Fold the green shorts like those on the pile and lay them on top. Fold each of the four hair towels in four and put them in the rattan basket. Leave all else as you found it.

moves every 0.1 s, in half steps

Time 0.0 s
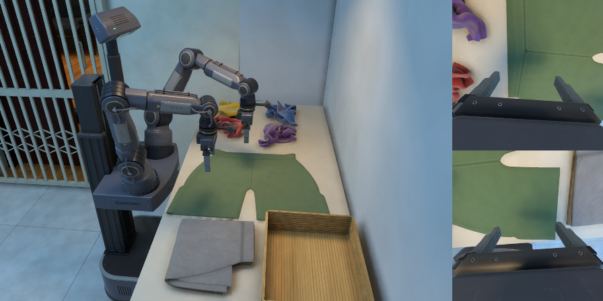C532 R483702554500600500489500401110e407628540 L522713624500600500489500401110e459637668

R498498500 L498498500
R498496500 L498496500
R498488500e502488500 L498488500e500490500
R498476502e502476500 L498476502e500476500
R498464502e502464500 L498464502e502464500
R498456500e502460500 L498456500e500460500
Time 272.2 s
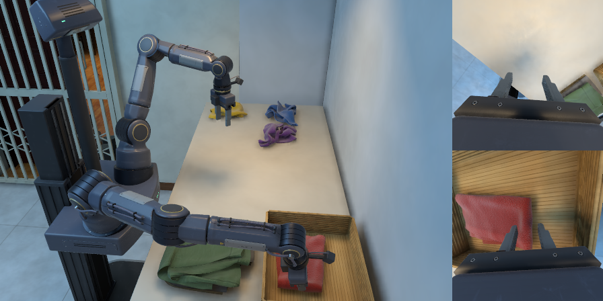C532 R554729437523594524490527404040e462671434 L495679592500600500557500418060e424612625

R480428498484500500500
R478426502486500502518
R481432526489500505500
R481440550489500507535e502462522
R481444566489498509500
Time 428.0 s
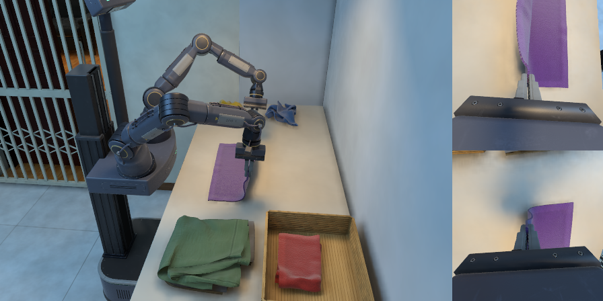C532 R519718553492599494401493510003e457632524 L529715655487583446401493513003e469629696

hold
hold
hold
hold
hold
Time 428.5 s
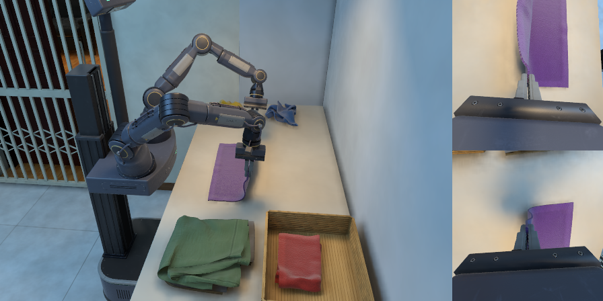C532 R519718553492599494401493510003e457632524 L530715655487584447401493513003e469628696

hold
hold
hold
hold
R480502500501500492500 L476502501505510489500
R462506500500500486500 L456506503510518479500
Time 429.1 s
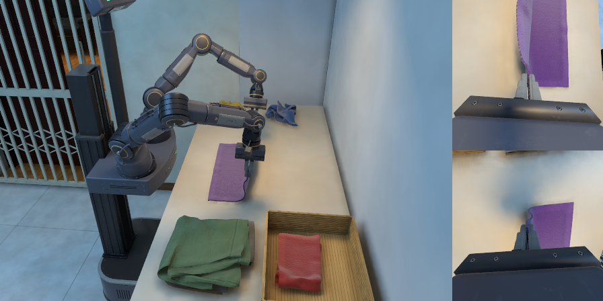C532 R518718553494600494401494510003e456631524 L529716655488585448401495515003e468627696

R450506500500500482500e451470479 L442508502513522474500
R452508501500500484500 L446510504513522476500
R456514501502500486500 L452514503514522478500
R456516501502500486500 L452516503514522478500
R456518501501500488500 L452520501516522480500
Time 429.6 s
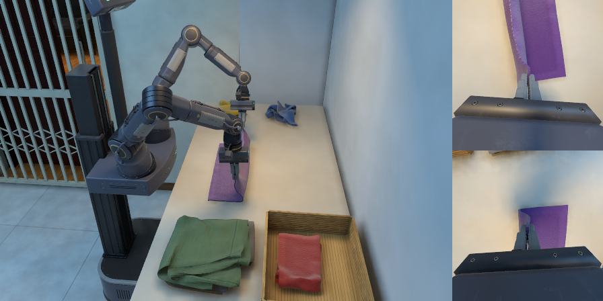C532 R506721553508600494401508510003e444623520 L515719656498592460407513535003e456618697

R458520501501500490500 L454520503516520482500
R460522500501498494500 L456524503516520484500
R462524500502498496500 L456526503517520486500
R464526500 L458530503517520490500
R466528500502500498500 L462530502517520492500
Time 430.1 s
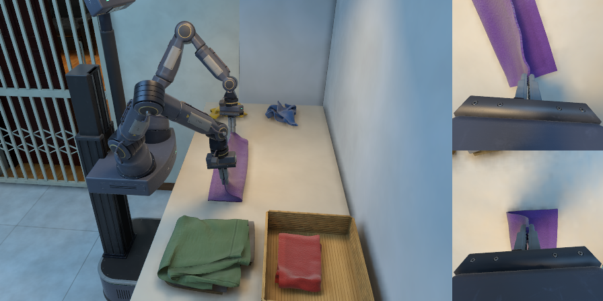C532 R496728553513599495401514509003e439620520 L504726657504596474417518553003e451614694

R470530501502500502500 L466532502517520494500
R472530501502500504500 L468532502518520496500
R474534501503500506500e515518488 L470536503518522498500
R476534501503498508500 L474536503516522498500
R478534500503498510500 L476538503516522500500
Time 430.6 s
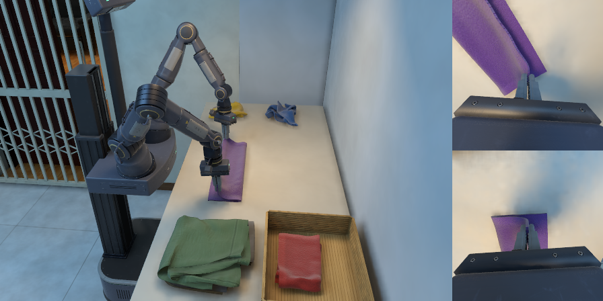C532 R489736554509600498401509509003e442623518 L497735657504599488429511570003e455614689

R482534500503500510500 L480538502516520502500
R486536500503500510500 L484540502517520504500
R488534499503500512500 L488536499515520504500
R492520501 L492522499510514503500
R496506500
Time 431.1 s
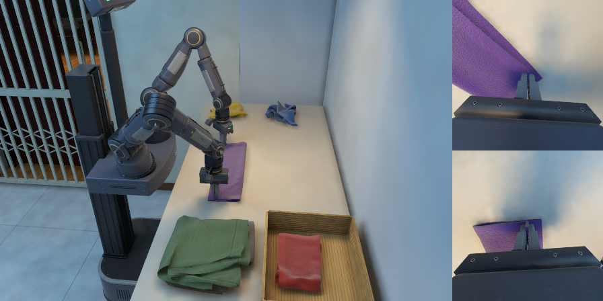C532 R487744554500600500400500509003e447629516 L493744657500600500442500581003e463617681

L496500502
hold
hold
R498502500500500502510 L498502500500500500510
hold
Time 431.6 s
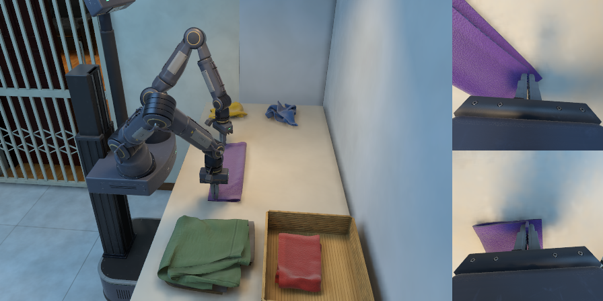C532 R486744554500600500400500509003e447629516 L493744658500600500442500582003e463617681

hold
hold
R498500500
hold
R498500500500500498507 L498500500500500500507
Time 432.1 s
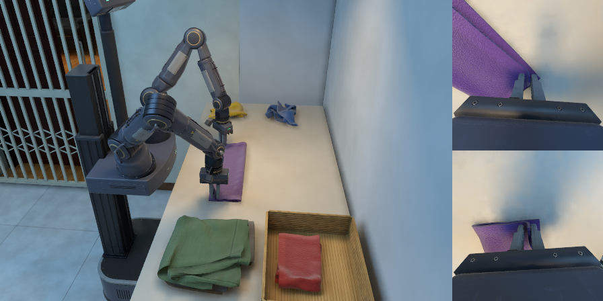C532 R486745554500600500400500509013e447629516 L493745658500600500442500582013e463617680

R494500501 L496500502
R492500501500500500510 L495500507500500500511
R488500501 L493500509
R488500501500500500510 L493500509500500500510
R486500502 L491500511
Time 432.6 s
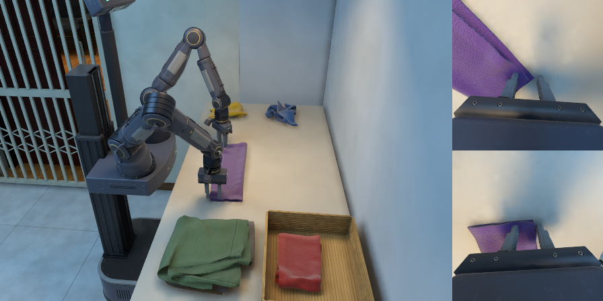C532 R484745554500600500400500509040e446628517 L492745659500600500442500582041e462617681

R486500502500500500510 L491500511500500500510
R486500502 L491500511
R486500502 L493500509
R484500502 L491500511
R486500502 L491500511
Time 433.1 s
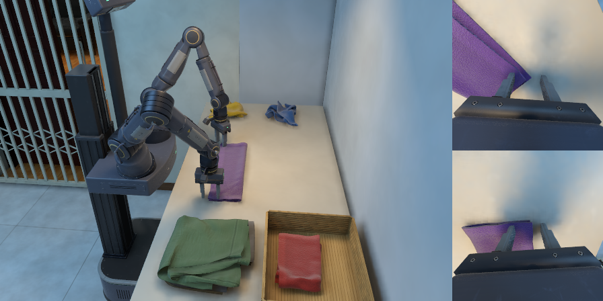C532 R481745554500600500400500509050e445627517 L490744662500600500442500582051e461616683

R490500501
R494496501 L496498502
R496484500 L498486500
R498470500e481488496 L498470500e476484503
R498450500e468478498 L498448500e457474509
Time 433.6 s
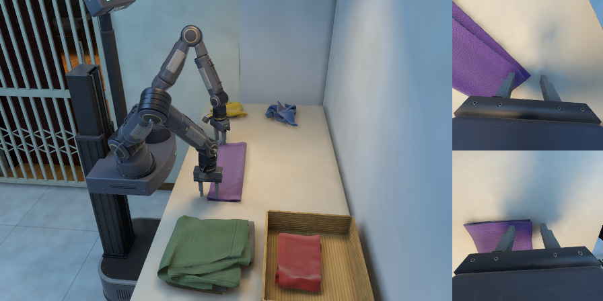C532 R480742554500600500400500508050e443625517 L490742662500600500442500582051e458614684

R498436502500498500503e458472503 L498436500500498500500e447472514
R504438516500486500500 L503438506500488500500
R509452529500474500500 L507448509500476500500
R514460537498468500500 L511454511500468500500
R512462539498468500505 L509456511500466500500
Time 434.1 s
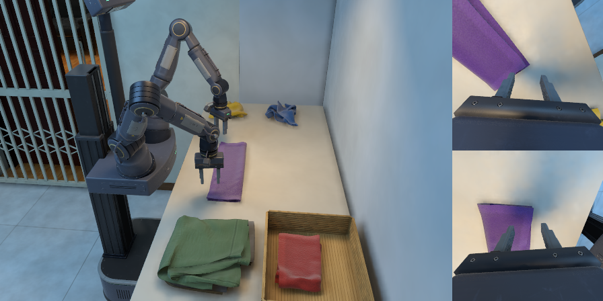C532 R482728559500600500400500493053e437620519 L491727664500600500431500572051e446609687

R510464539500466500500 L509458513500466500500
R512464539502466500500 L509458513500466500500
R512464537500466500500 L509458513500466500500
R512466539500468500504e515506504 L507460513500468500500
R512468539500468500500e519508504 L509462513500468500500
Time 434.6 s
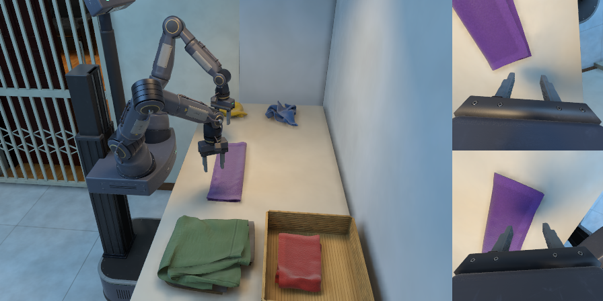C532 R486719569500600500407500464059e439619521 L494717667500600500412500548051e439606688

R512468537500468500500e519508506 L509464513500468500500
R512470537500468500500 L509466513500468500500
R512472539500466500503 L509468513500466500500
R512476539500466500500 L509468511500466500500
R512478539500466500500 L509470511500466500500
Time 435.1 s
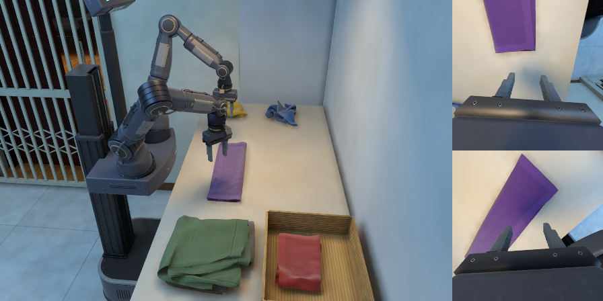C532 R489712579500600500422500438062e444621523 L497708670500600500402500520051e435605689

R512480537500468500500 L509474513500468500500
R512480537500468500504 L509476513500468500500
R512482537500468500500 L507478511500468500500
R512484537502468498500e529516511 L507480511500468498500
R512488537502468498500 L507482513500468500500
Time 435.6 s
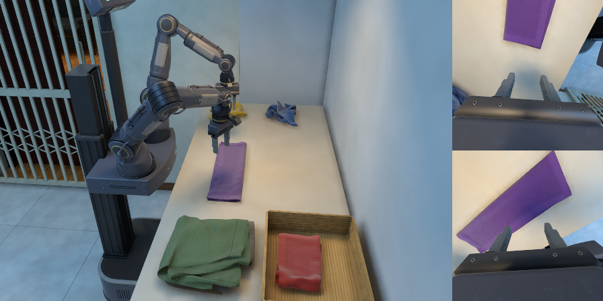C532 R493707589500600500443500418066e451624527 L499702673500600500400500491051e433604689

R510490537500466500503 L509482513500466500500
R512490537500468500500 L509484511500468500500
R512490537500468500500 L509486511500468500500
R512492537500468500500 L509486511500468500500
R512494537500466500503 L509488511500466500500
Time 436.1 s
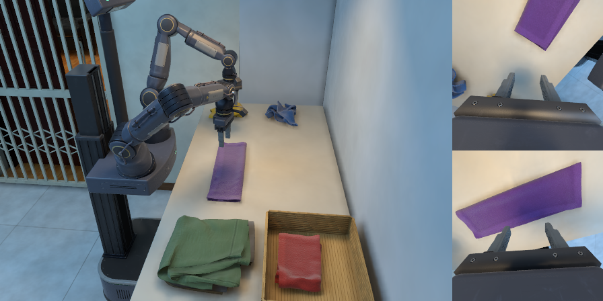C532 R497705598500600500469500405069e459628532 L502698677500600500407500462051e433604688

R512494539500466500500e531522523 L509488511502466500500
R510494535500470498500e528520521 L507488511502470500500
R506496521500482498500 L503492508500482500500
R501498506500492500500 L500496502
L498500498500498500500
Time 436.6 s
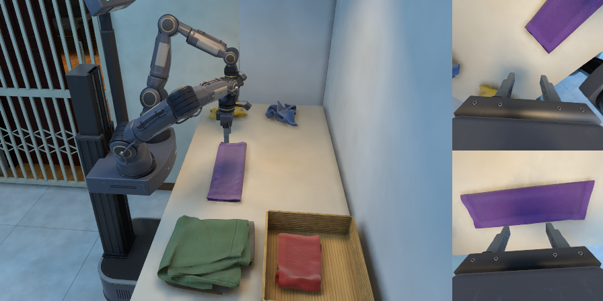C532 R499704605500600500490500400072e464631537 L504696679500600500417500444051e434604688

hold
R498498500
L498498500
hold
R498518500
R498550500
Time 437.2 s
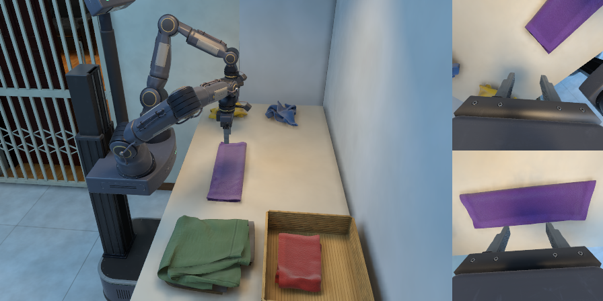C532 R499706605500600500490500400072e464632537 L504696679500600500417500444051e434604688

R498576502
R498582502e527536505
R498584504e529540505
R500582502e529540507
R500582502e527538509
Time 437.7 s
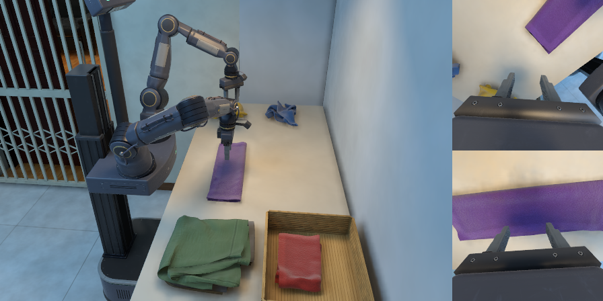C532 R500728606500600500490500400072e471640538 L504696679500600500417500444051e434604688

R498584502e527542511
R498572502e523538510
R498552502
R500534500
R498530500
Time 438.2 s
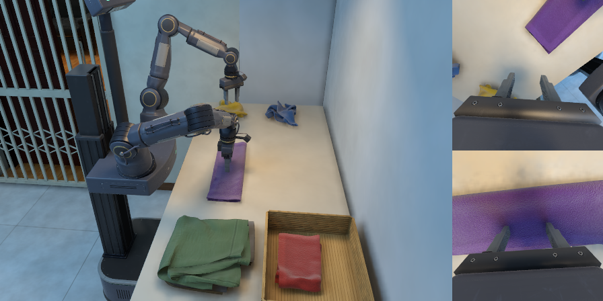C532 R500743607500600500490500400072e476648541 L504696679500600500417500444051e434604688

R498524498
hold
R498506498500498500492
hold
R498506498500500500500
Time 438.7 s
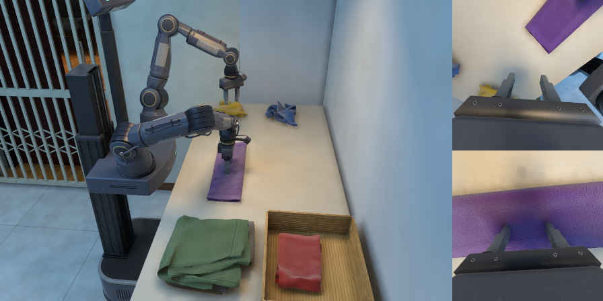C532 R500745607500600500491500400070e477649541 L504696679500600500417500444051e434604688

hold
hold
hold
R498506498500500500493
hold
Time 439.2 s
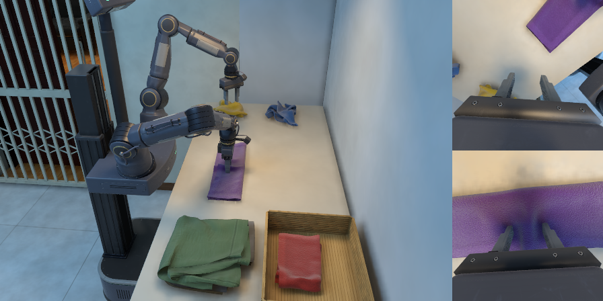C532 R500745607500600500491500400058e477649541 L504696679500600500417500444051e434604688

R498506498500500500492
hold
hold
hold
R498506498500500500492
hold
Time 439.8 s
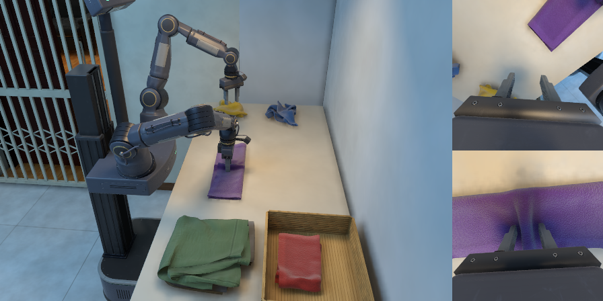C532 R500745607501600500491500400043e477649541 L504696679500600500417500444051e434604688

hold
hold
R496506498500500502492
hold
R498506498500500500492
hold
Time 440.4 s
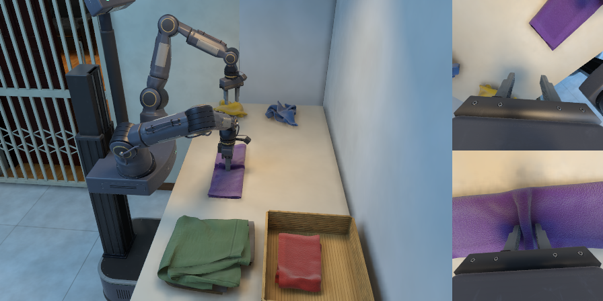C532 R500745607500600500491500400029e477649541 L504696679500600500417500444051e434604688

R498506498500500500492
hold
R496506498500500500490
R496506498500500500490
R496506498500500500492
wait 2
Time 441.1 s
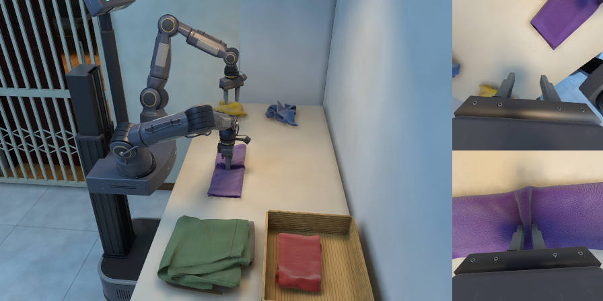C532 R500745607501600500491500400015e477649541 L504696679500600500417500444051e434604688

hold
hold
R498506498500500502497
R498506498500500502494
R496506498500500500494
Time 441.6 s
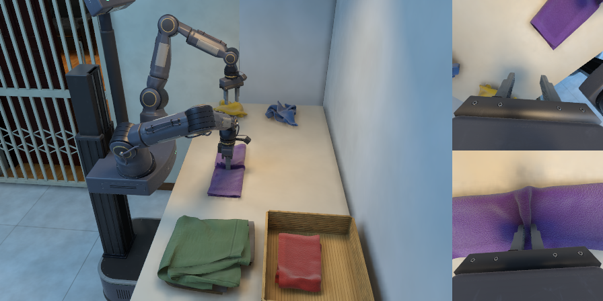C532 R500745607500600500491500400012e477649541 L504696679500600500417500444051e434604688

R496506498500500500494
hold
R498506498500502502495
R498506498500502500495
R496506498500500500495
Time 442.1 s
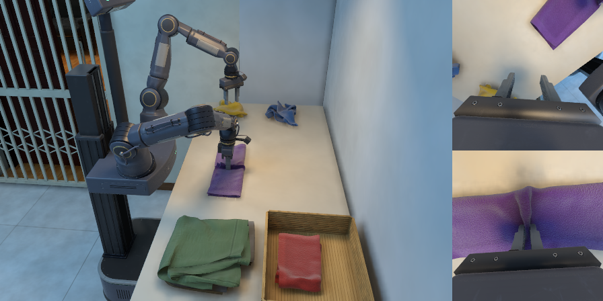C532 R500745607500600500490500400010e477649541 L504696679500600500417500444051e434604688

hold
hold
hold
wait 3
R496484496
R496460496e491486491
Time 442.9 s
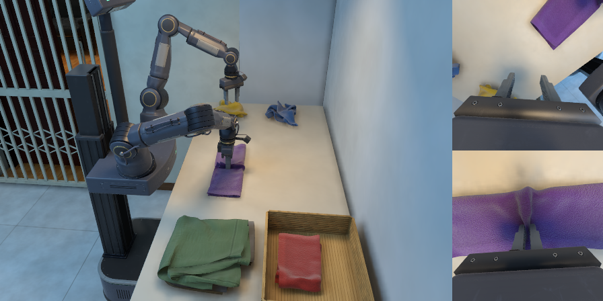C532 R500743606501600500491500400009e476648541 L504696679500600500417500444051e434604688

R498446498
R498442500
R498440500
R498440500500502500500
R498442498
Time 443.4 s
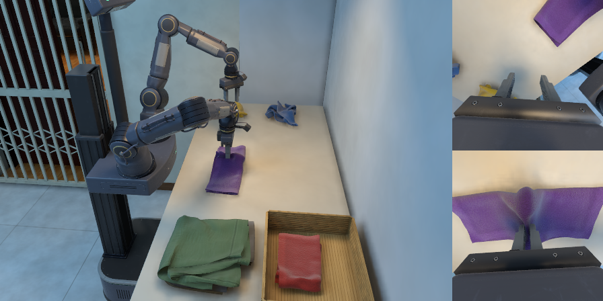C532 R499728607500600501490501400008e472641539 L504696679500600500417500444051e434604688

R498444498e485480496
R500442500e485482496
R500440500e486480498
R502436500e484478500
R508432499500500498500e484476502
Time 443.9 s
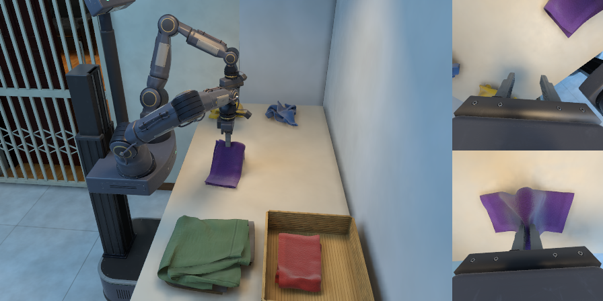C532 R500713607500600501490501400008e467635538 L504696679500600500417500444051e434604688

R510428499e482476502
R510424499500500496500e482476504
R508426499e485480506
R510426499e487480507
R510428499500502498500e487482509
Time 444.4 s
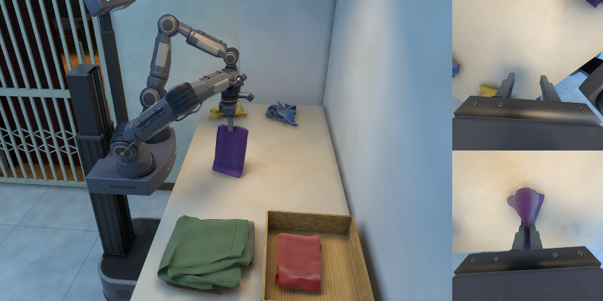C532 R503693607502600500490501400008e463629539 L504696679500600500417500444051e434604688

R512432501500502496500e491484511
R528446499499500494500
R544462499499500494500
R554476500499500494500
R556476500499500492500
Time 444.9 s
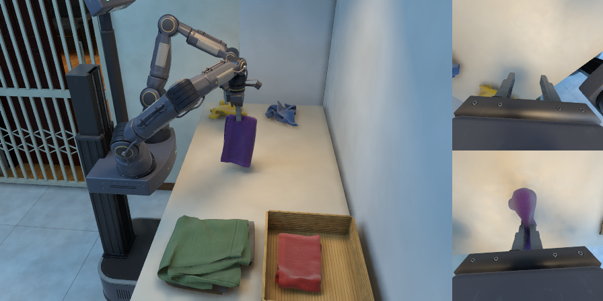C532 R513683607507600500490500400008e463628542 L504696679500600500417500444051e434604688

R554476500499500492500
R556476500499500492500
R565484503501500492500e523522530
R573492506505502489500e527528529
R577496508507502489500e527528529
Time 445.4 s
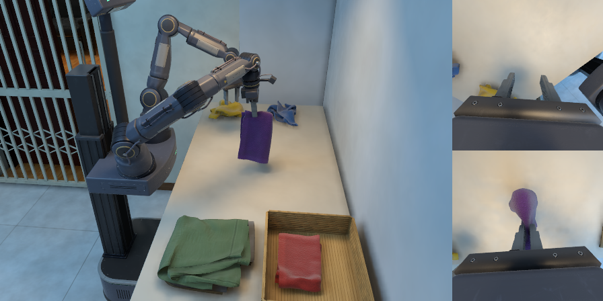C532 R531679607514599501489503401008e468632550 L504696679500600500417500444051e434605688

R577496508507500487500e526526533
R577496508507500487500e526528537
R579496507507502487500
R579494507507502487500
R577496508507500489500
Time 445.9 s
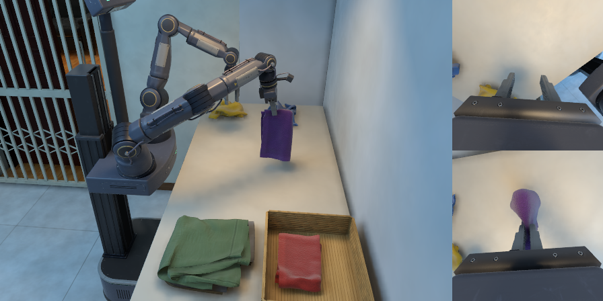C532 R551678610523597507490509401008e475639561 L504696679500600500417500444051e434604688

R571494506507500489500
R567496507507500489500
R549496505505502491500
R522498502
hold
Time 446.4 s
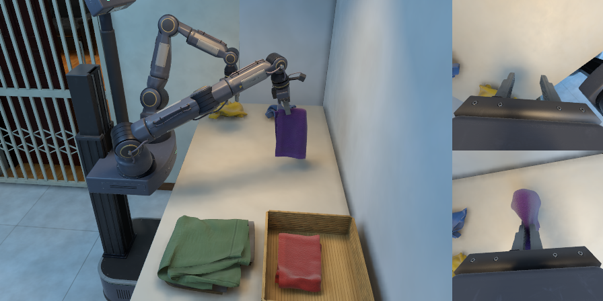C532 R564678611528595510490513401008e478648578 L504696679500600500417500444051e434604688

R498496496502500498500
hold
hold
hold
hold
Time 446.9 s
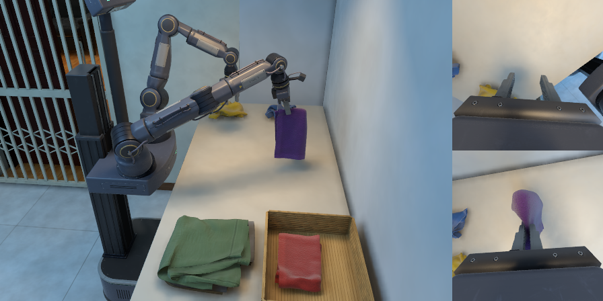C532 R564678611529595510490514401008e478647577 L504696679500600500417500444051e434604688

hold
R496498498
hold
hold
hold
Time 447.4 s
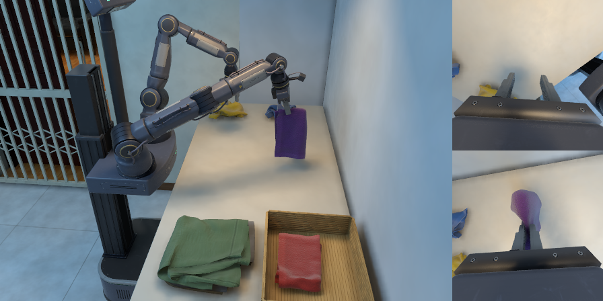C532 R564678611529595510490514401008e478647577 L504696679500600500417500444051e434604688

hold
hold
hold
B500495500
B500485500
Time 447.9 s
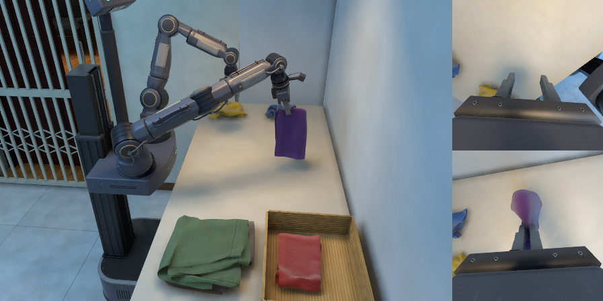C532 R564678610529595510490513401008e478647576 L504697678500600500417500444051e433604688

R495498494 B500473500
B500461500
B500452500
B500443500
B500437500
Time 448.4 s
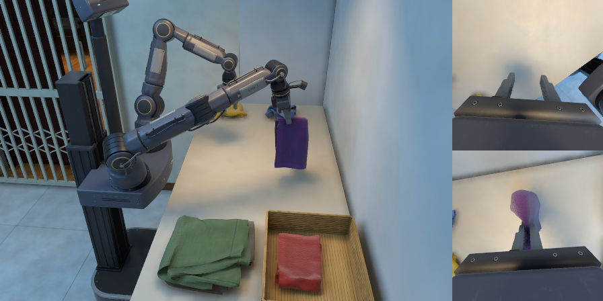C532 R561677586529595510490514401008e476647554 L502696654500600500417500444051e431604667

B500434500
B500431500
B500431500
B500434500
B500438500
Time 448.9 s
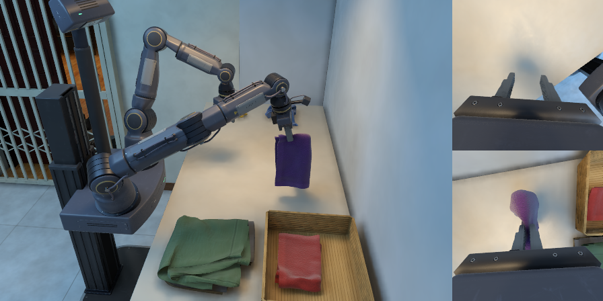C532 R558678552529595511490514401008e473647520 L498696620500600500417500443051e428604632

B500445500
B500453500
B500464500
B500475500
B500487500
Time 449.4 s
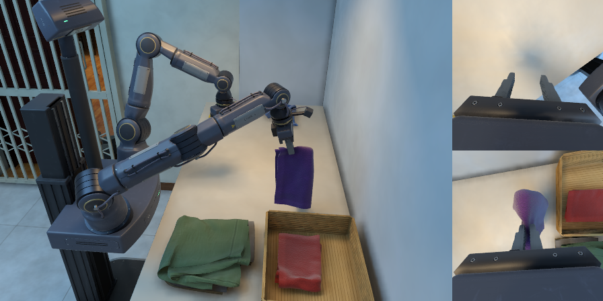C532 R556678531529595511490514401008e470647498 L497696600500600500417500444051e426604610

hold
hold
hold
hold
hold
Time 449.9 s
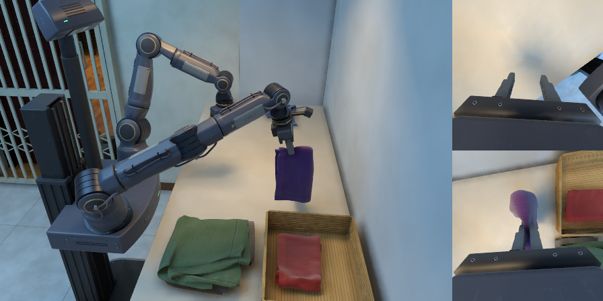C532 R556678532529595510490514401008e470647497 L497696600500600500417500444051e426604609

hold
hold
hold
R496498498
hold
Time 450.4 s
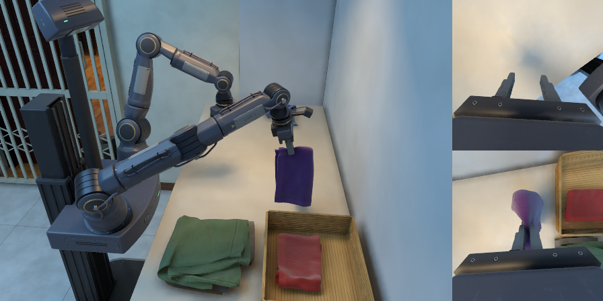C532 R556678532529595510490514401008e470647497 L497696600500600500417500444051e426604609

hold
hold
hold
hold
hold
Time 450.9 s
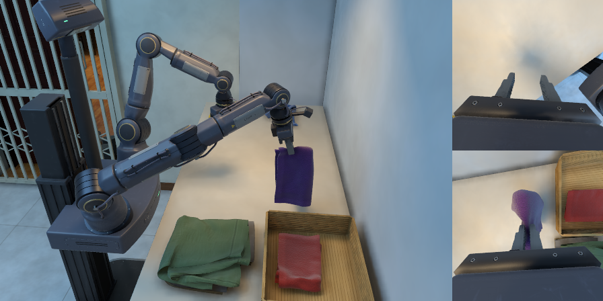C532 R556678532529595510490514401008e470647497 L497696600500600500417500444051e426604609

hold
hold
hold
hold
hold
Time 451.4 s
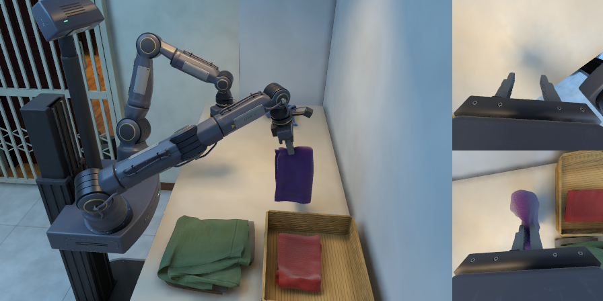C532 R556678532529595510490514401008e470647497 L497696600500600500417500444051e426604609

hold
hold
hold
hold
hold
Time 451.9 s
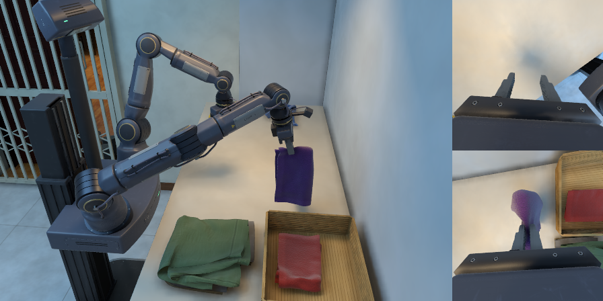C532 R556678532529595510490514401008e470647497 L497696600500600500417500444051e426604609

hold
hold
hold
hold
hold
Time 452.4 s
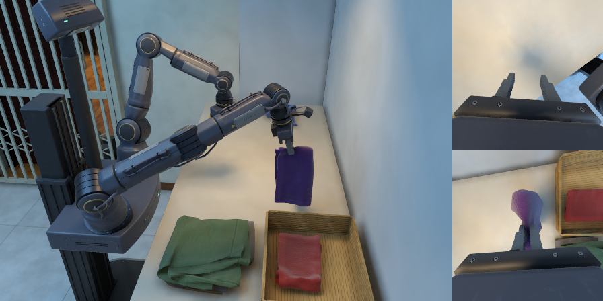C532 R556678532529595510490514401008e470647497 L497696600500600500417500444051e426604609

hold
hold
hold
hold
hold
